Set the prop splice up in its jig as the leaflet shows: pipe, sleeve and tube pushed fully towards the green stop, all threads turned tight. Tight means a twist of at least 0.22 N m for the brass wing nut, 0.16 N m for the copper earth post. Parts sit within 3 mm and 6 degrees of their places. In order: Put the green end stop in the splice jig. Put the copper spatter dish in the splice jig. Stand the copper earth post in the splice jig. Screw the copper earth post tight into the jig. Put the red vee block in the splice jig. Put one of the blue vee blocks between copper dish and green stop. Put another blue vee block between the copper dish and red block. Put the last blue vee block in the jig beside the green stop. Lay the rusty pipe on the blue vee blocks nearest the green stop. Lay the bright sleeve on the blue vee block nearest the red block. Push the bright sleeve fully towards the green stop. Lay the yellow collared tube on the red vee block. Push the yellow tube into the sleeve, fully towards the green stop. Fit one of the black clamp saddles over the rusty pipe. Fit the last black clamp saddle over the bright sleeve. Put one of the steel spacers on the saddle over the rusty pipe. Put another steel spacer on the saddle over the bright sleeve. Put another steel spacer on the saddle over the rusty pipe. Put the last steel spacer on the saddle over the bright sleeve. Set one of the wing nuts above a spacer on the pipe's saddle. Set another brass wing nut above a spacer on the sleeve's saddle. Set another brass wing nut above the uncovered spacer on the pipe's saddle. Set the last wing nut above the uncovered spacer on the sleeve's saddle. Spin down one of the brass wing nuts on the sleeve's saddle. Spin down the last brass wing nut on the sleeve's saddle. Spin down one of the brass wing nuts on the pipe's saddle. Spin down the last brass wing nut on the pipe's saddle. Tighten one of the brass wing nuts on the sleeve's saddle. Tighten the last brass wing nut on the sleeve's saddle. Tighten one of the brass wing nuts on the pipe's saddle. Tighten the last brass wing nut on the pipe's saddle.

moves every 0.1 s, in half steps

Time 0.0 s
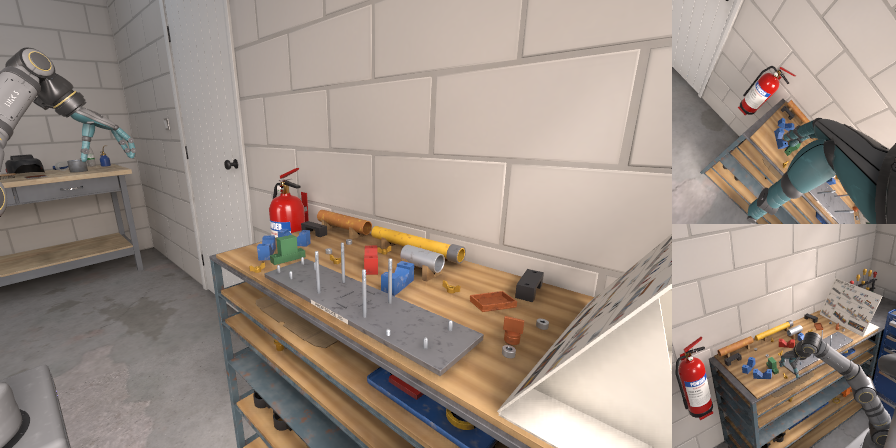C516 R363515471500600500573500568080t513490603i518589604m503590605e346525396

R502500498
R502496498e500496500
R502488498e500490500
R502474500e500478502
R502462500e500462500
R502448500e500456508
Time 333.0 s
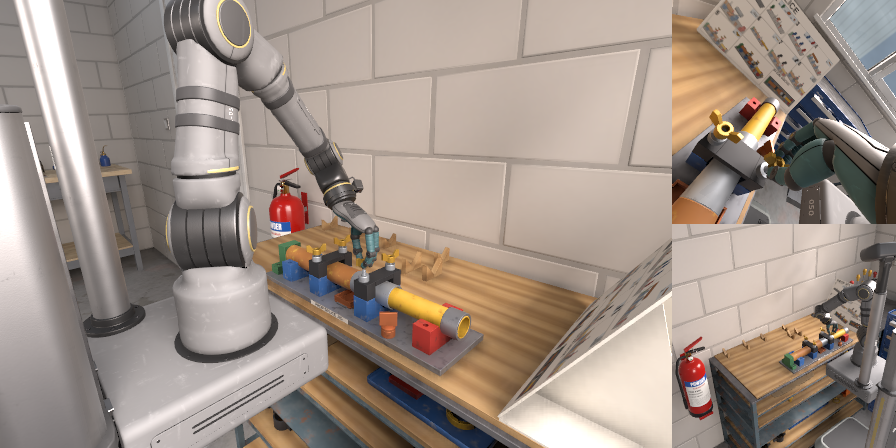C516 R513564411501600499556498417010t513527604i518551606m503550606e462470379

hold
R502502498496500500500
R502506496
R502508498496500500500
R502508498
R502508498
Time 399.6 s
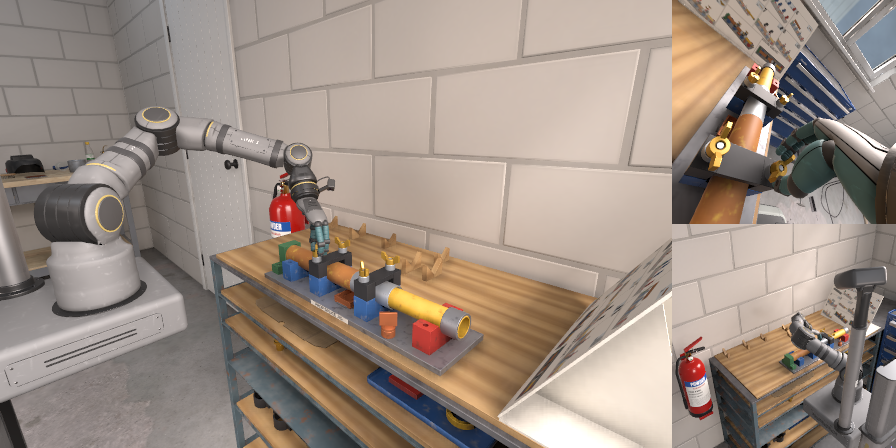C516 R490568438501600500531499405023t503522603i517559605m506558605e403502457

R496500498500500502500t515496501m497503500
R496500498500488502500t517496501
R496494498500474502500t519494501i500502500m497505500
R496476496500468502500t520488501i500508500m496512500
R498452496500472502500t520482500i500513500m496519500
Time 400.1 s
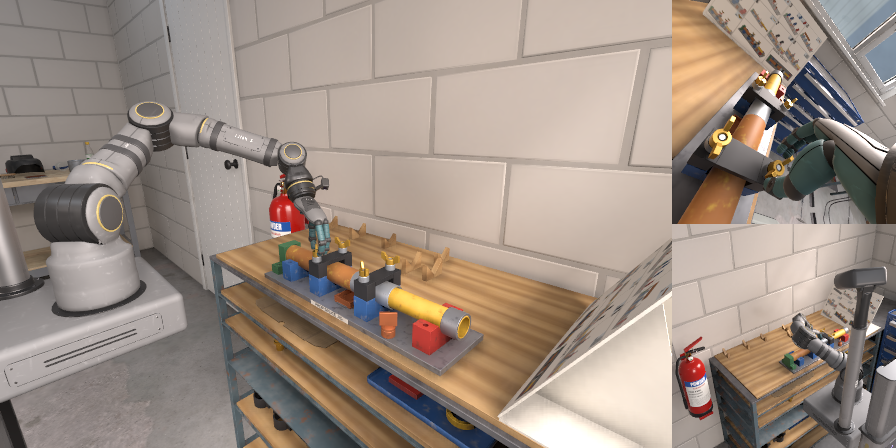C516 R490566438500600499544499410040t516512604i517563605m503566605e400499456

R500418498500482500500t518478498i500517500m495524498
R500396500t499481499i500518500m499519499
R500384500t490485499i500515500m502514500e485466475
R500388498t488493500i500510499e491472478
R502408498t492497500i500506499e497480482
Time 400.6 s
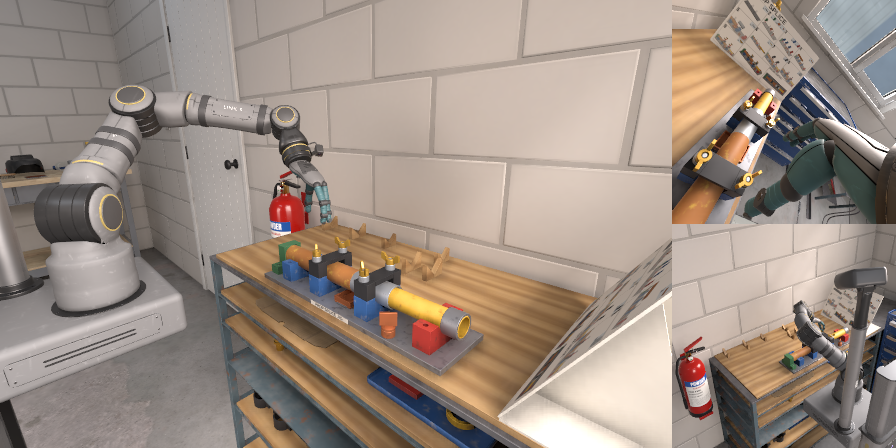C516 R489545438501600500549499413080t516489603i518587605m503590605e396491450

R502434498500500502500t496500500e501484486
R502462500
R502482500
hold
hold
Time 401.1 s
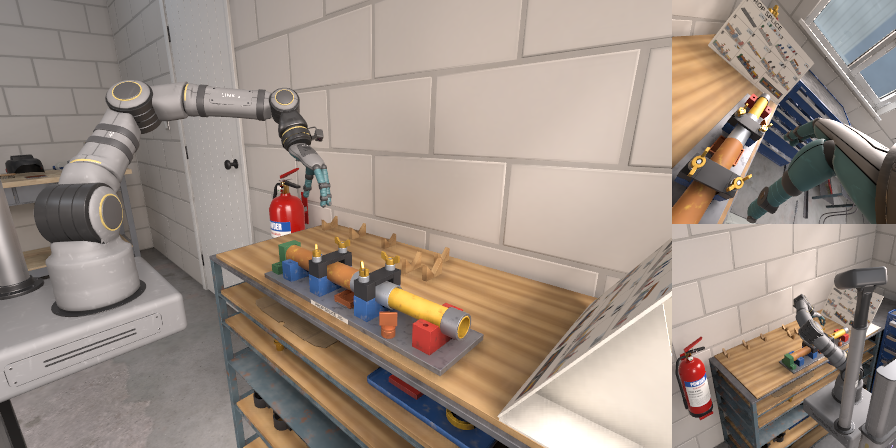C516 R490538438500600500549500413080t513489603i518588604m503590605e397489449

hold
hold
hold
R500500500
hold
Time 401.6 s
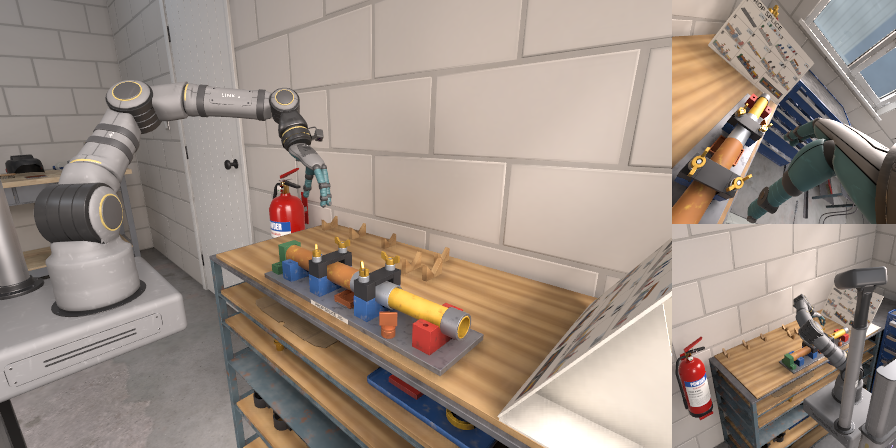C516 R489539438500600500549500413080t513489603i518588604m503590605e397489449

hold
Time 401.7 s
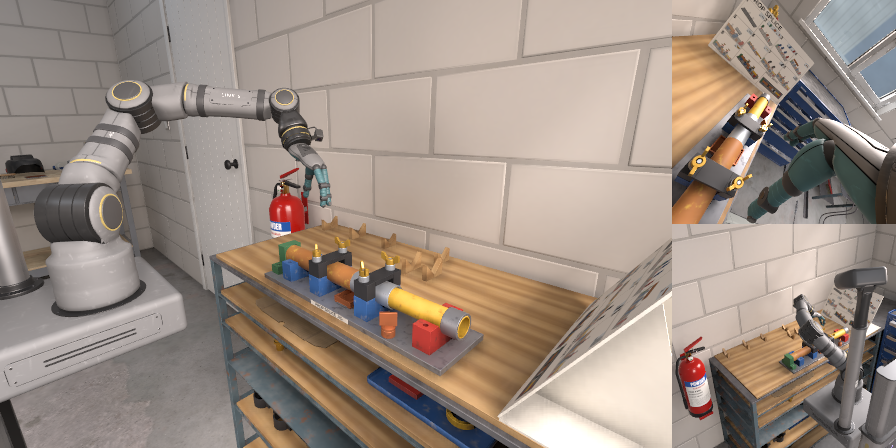C516 R489539438500600500549500413080t513489603i518588604m503590605e396489449

hold
hold
hold
hold
hold
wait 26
done
